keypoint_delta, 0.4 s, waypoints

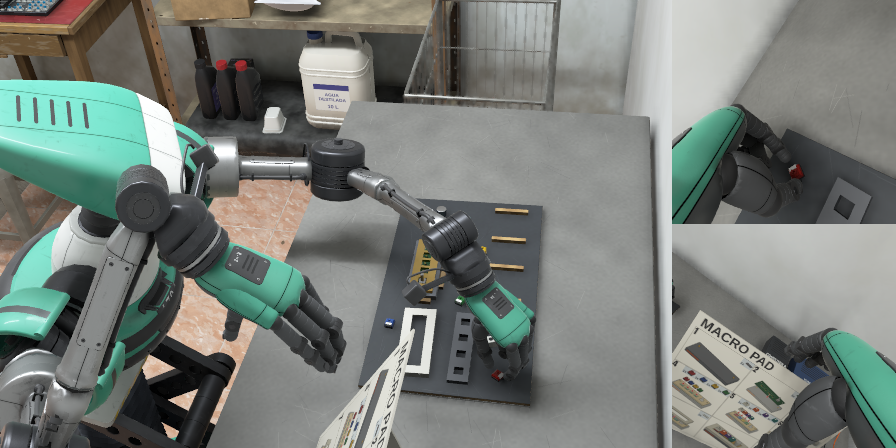R -126 691 630, 0 100 0, 97 0 -24, 96, tips 15 -12 123, 21 106 124, 4 106 125, -13 107 122, -28 104 102. L 143 1043 863, 0 100 0, -70 0 72, 10, tips 15 -29 124, 15 -64 125, 6 -44 74, -10 -40 66, -21 -39 59. Base. Camera 1077, -6 65 76, 100 10 0

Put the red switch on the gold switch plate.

R500500500 L500510500497501502504501496t500500499i500499500m500500500r500500500l501500500
